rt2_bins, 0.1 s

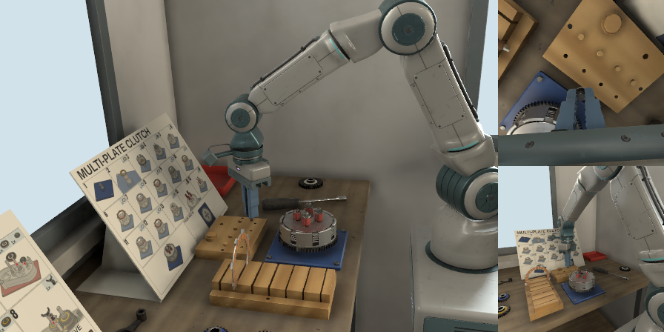R 521 85 914, -1 -1 -100, 70 -71 0, 9. Base. Camera 230 1056 1402, 27 -90 -35, -96 -26 -6

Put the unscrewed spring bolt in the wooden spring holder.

0 131 129 121 127 127 94 255 128 128 128
